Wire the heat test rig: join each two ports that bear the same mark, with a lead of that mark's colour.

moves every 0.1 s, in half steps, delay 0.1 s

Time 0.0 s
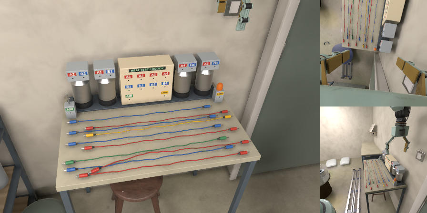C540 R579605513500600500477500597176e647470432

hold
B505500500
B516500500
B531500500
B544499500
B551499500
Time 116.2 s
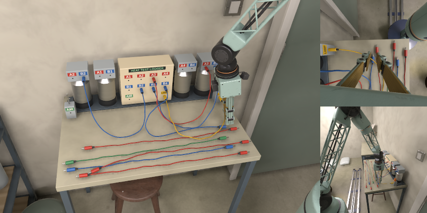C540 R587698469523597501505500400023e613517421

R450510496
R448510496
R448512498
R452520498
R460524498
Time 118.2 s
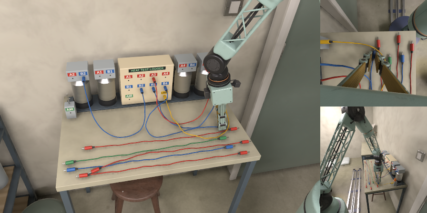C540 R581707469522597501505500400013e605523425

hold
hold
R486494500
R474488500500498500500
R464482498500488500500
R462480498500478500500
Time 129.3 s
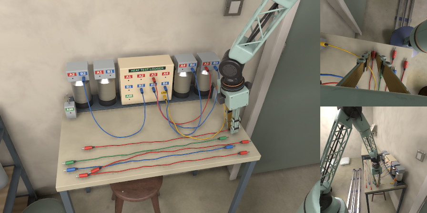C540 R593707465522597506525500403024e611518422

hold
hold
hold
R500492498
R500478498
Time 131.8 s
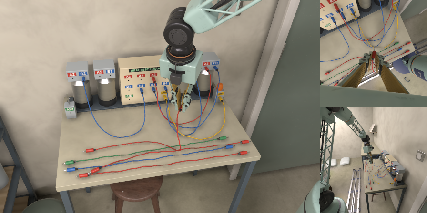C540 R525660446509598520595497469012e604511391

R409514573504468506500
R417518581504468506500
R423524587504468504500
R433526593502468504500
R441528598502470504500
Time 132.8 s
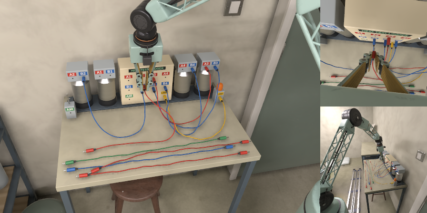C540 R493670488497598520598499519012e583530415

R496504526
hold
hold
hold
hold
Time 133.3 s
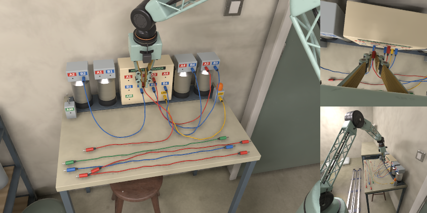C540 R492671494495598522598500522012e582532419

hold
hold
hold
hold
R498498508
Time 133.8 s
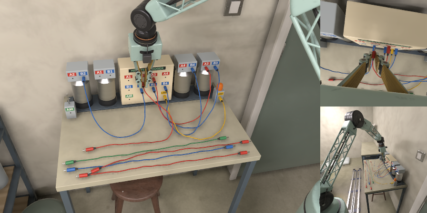C540 R492671494495598522598500522012e582532419

R496498516500502502500
R496500520
R496500520
R496500520502498500500
R496500522
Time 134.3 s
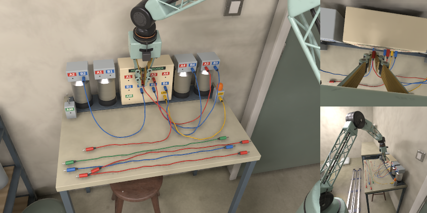C540 R491671498495598521598501521012e582534421

R494500524
R494500526
R494500524
R496500516
R498500508
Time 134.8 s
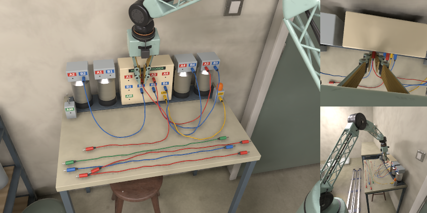C540 R490671501496598519598500522012e580536424

R500500500
hold
hold
R500498502
R500498502502502500500
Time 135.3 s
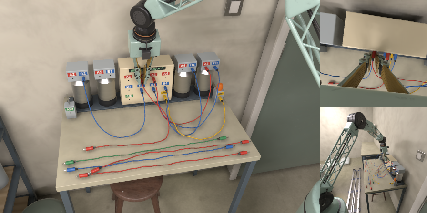C540 R490671501495597522598500522012e581535422

hold
hold
R500498502500500500511
hold
hold
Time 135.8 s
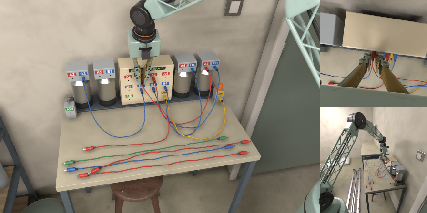C540 R490671501495597522598500522012e581535422

hold
hold
R502488496
R502474492
R496458482500492500500
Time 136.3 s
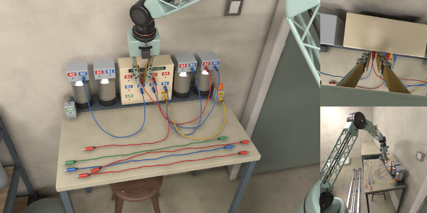C540 R490669501495597522598500521023e581535422

R488452470500482500500
R478452452500472500500
R468462440500466502500
R461482436500464500500
R459494438500464500500
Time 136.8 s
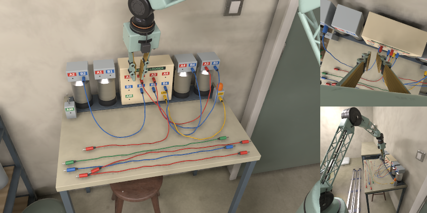C540 R485658489489597521590501543023e585529415

R455510438500464502500
R458516442498464502500
R458522444498464502500
R458528448498464502500
R460530450498464502500
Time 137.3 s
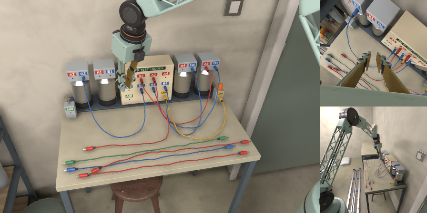C540 R473662472482597517569500573023e581529408

R460530452498464504500
R462532454500464504500
R462534454500464504500
R462538454498464502500
R462538456498464502500
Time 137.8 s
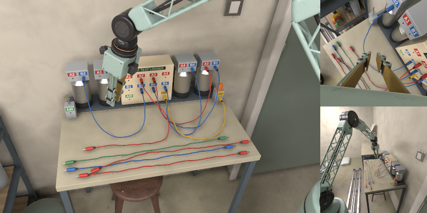C540 R463670460477597511544500590023e577531406

R462538456498462502500
R462540456500464502500
R462542456500464504500
R462542454498464504500
R462542454498464502500
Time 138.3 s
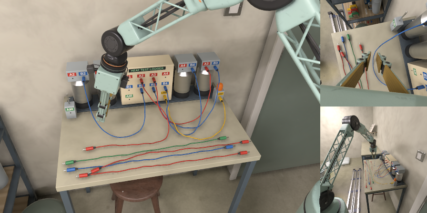C540 R453681448474597503510500599023e568538405

R458546452500464502500
R458544450500464504500
R460542454498466504500
R462538458498472502500
R468534462498478502500
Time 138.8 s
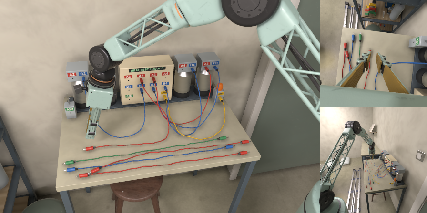C540 R442693435474596494478500598023e558547404

R476524472500486504500
R486516484
R494506492
hold
hold
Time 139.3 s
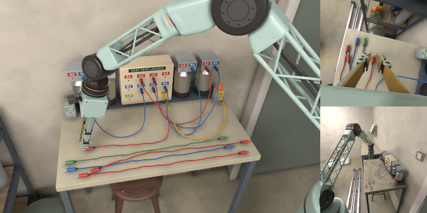C540 R438698429474596492470500595023e553551403

hold
hold
R508508504
R516518508
R522528510
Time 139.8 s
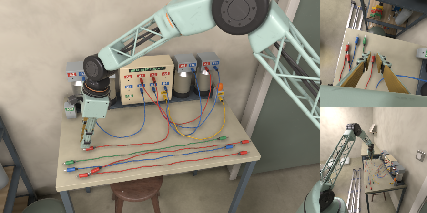C540 R439699430474596492470500595023e553551403

R524532508
R518530506
R512522504
R506514502500500498500
R502506502
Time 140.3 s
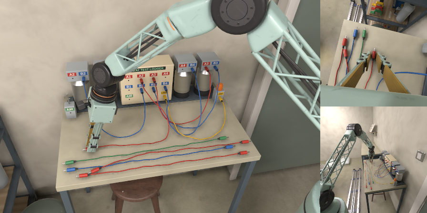C540 R443706432473596492470500595023e553552405

R500504500
hold
R500500500500500500477
hold
hold
hold
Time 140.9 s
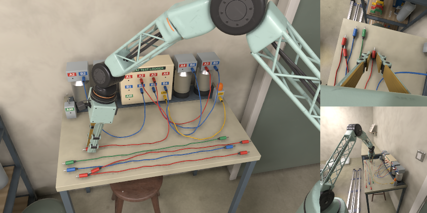C540 R444707432474596492470500595023e553553406

hold
hold
R500498500
R500486500
R498472500500502500500
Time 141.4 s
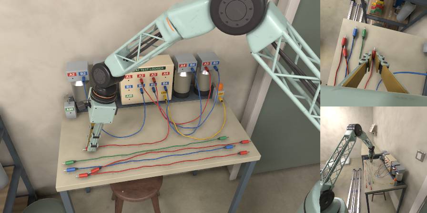C540 R443706432474596492470500595012e553552405

R498460504500512500500
R494454508500522500500
R490448514500532500500
R486448518500536498500
R484452522500538498500
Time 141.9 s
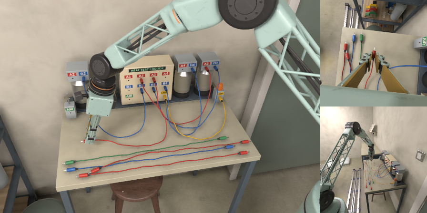C540 R442696434472596495485500599012e556548403

R482452526502540500500
R482456528502540500500
R480458528502538500500
R480464528502538500500
R478466530502540500500
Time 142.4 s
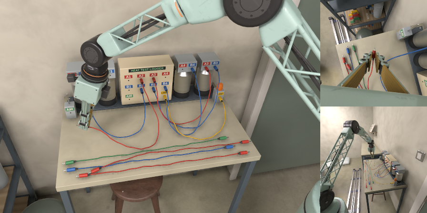C540 R437683440474596505521501598012e558546401

R478468532502540500500
R478468532502538500500
R478468534502538502500
R478470536502538502500
R478474538502538500500
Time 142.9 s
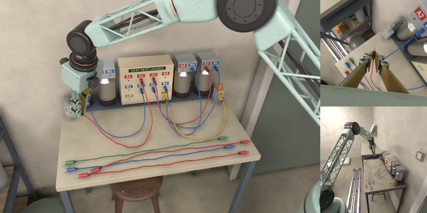C540 R432674449478596514555500584012e554549401

R478474538502540500500
R478474540502540500500
R478478542504538500500
R478480544504538502500
R478480546502538502500
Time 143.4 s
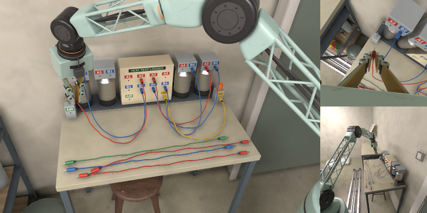C540 R425666461486596522583500555012e545560404

R480482550502538500500
R480488552502536500500
R484494548502530500500
R486496542502524500500
R490500534
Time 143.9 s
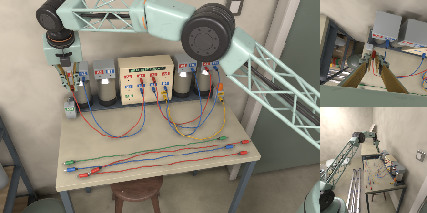C540 R420662472493596525596500528012e537575410

R494502526502504500500
R498500516
hold
hold
hold
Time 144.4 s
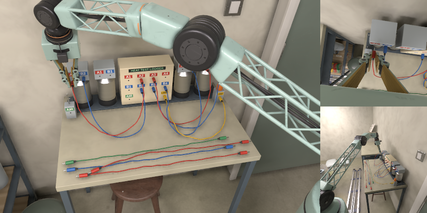C540 R419662478494596527598500522012e534582413

hold
hold
hold
R496500508
R496500516
R496502518
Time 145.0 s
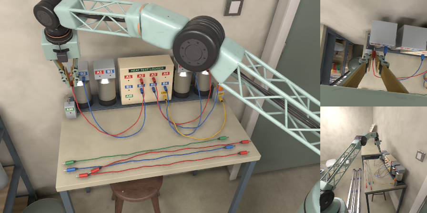C540 R418662479494596527598500522012e534583413

R496500518
R494500520
R496502522502502500500
R494502526
R494500528
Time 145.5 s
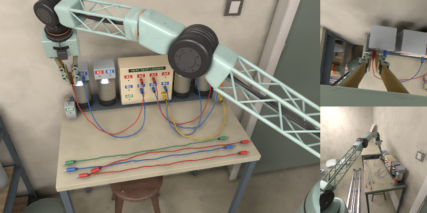C540 R417662483495596526598499521012e531592417

R494500526
R494502520
R498502506
R498502500
R500500500
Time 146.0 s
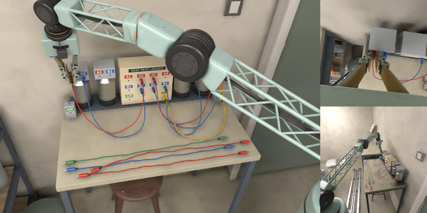C540 R417662484495596527598500521012e530595418

hold
hold
R502500502
R502500500500500500511
hold
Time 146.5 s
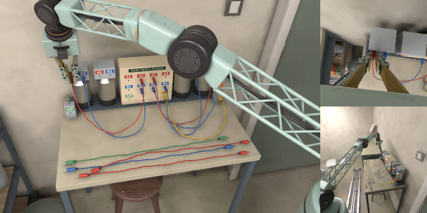C540 R417662484494596527598500521012e531591417

hold
hold
R500498500
R500488496
R504474492
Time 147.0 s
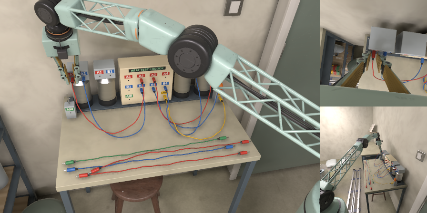C540 R417662484494596527598500521023e531591417

R518458484500504500500
R534450478500510500500
R552456474500516500500
R568472475500518500500
R584490477500520500500
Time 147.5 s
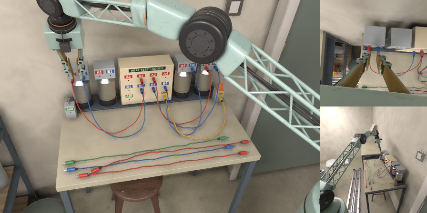C540 R426652479496596528599500513024e537577413

R594500475498522500500
R598512477498524498500
R604520479498526496500
R606526481498528496500
R606528483496530498500
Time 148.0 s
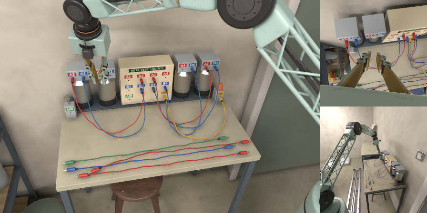C540 R452654473501596529600501491024e556549406

R604530483496530496500
R604532483496530496500
R602536483496532496500
R604534483498532496500
R602534483498532496500
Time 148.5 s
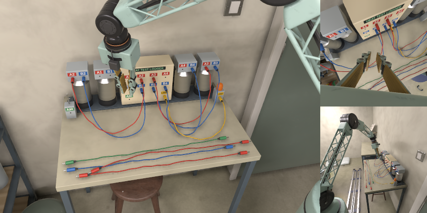C540 R480663469508596527593502464024e571534403

R604534483496532496500
R602536485496532496500
R602536485498530496500
R602534483498530496500
R602532485496532496500
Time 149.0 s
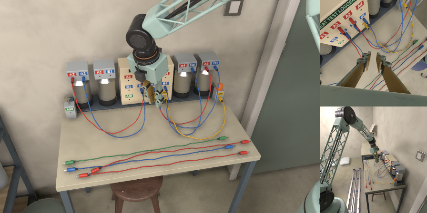C540 R508673464515596523580502440023e583526402

R602534485496532496500
R600536485498530496500
R602534483498530496500
R602534485498530496500
R602534485498530498500
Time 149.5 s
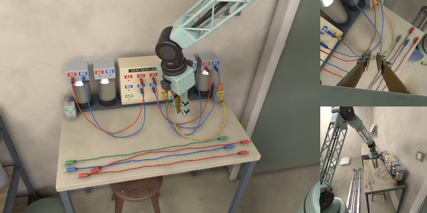C540 R536682460521596517560502420024e593520403

R602534483498530496500
R604532483498528496500
R600532483498526498500
R600534485498526498500
R598532485498524496500
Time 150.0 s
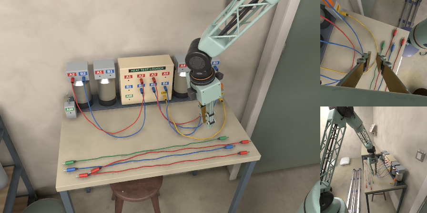C540 R564691455524596511537501407024e602516405

R584526487498520496500
R568520489500516498500
R548514492
R530508494
R514504498498500496500
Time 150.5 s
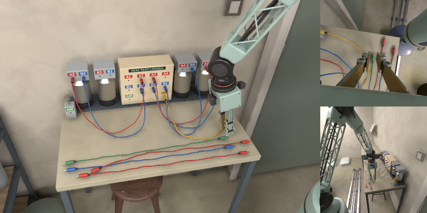C540 R584697452525596507524501403024e609514409

hold
hold
hold
hold
hold
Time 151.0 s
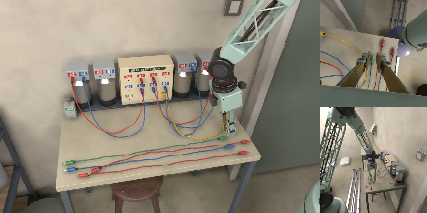C540 R584698452527596506523500403024e608514409

R490510498500502500495
R480520498
R474528496
R476530496
R480530496
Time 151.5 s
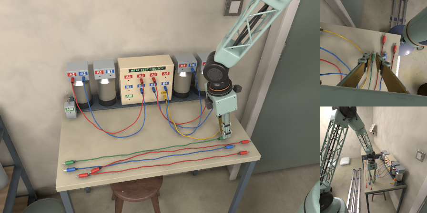C540 R580702451528596506522499403019e604517411

R488524498
R494514498
R498506500
hold
R500500500
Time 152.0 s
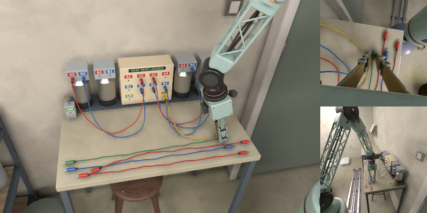C540 R578707451527596506523500403019e598521413

hold
R500500500500500500481
hold
hold
hold
hold
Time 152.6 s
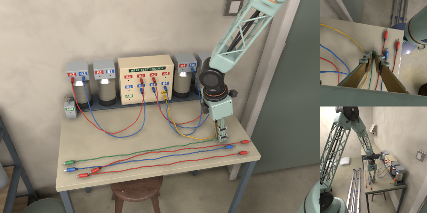C540 R578707451527596506523500403013e598520413

hold
R500498500
R500488500
R498472498500498500500
R492452494500492500500
R482436490500486500500
